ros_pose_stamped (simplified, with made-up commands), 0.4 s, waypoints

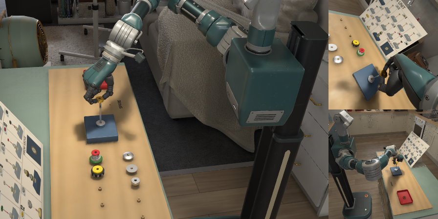R 514 -54 131, 0 -1 -100, 82 57 0, 10, tips 17 29 107, 18 64 108, 6 45 63, -10 42 56, -22 42 51. Base. Camera 504 1054 894, -14 -80 -58, -99 13 7
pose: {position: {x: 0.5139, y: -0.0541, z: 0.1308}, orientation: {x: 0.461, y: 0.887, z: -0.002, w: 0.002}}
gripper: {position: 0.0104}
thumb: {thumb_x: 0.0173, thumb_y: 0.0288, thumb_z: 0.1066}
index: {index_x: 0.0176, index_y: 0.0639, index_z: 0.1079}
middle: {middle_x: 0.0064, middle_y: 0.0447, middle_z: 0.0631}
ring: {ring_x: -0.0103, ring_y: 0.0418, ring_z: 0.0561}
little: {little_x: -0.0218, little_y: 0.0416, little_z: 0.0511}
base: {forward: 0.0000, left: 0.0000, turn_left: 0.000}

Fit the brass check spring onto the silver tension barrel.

pose: {position: {x: 0.5143, y: -0.0545, z: 0.1211}, orientation: {x: 0.461, y: 0.887, z: 0.002, w: -0.001}}
gripper: {position: 0.0000}
thumb: {thumb_x: 0.0175, thumb_y: 0.0352, thumb_z: 0.1033}
index: {index_x: 0.0186, index_y: 0.0559, index_z: 0.1039}
middle: {middle_x: 0.0065, middle_y: 0.0447, middle_z: 0.0631}
ring: {ring_x: -0.0105, ring_y: 0.0420, ring_z: 0.0557}
little: {little_x: -0.0212, little_y: 0.0409, little_z: 0.0514}
base: {forward: 0.0000, left: -0.0001, turn_left: 0.000}
